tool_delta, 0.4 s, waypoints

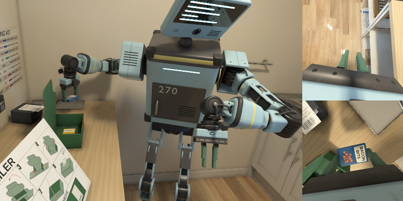R -431 463 1164, -4 100 5, 36 -3 93, 82. L 248 458 621, 0 86 -51, -100 0 1, 24. Base. Camera 599, 3 36 93, 100 -9 0

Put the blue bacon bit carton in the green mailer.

R411387506509512453488 L500500500 B500500500
